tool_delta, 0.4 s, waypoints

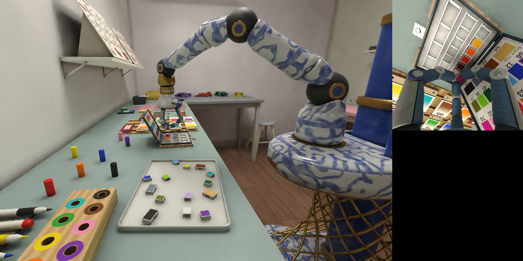R -122 226 796, 0 100 0, -99 0 -15, 15, tips 0 -14 130, 15 7 133, -14 5 132. Base. Camera 277, 0 29 96, 100 0 0

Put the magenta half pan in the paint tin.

R467496518500500501485t500500500i495499497m505500497 B500500500
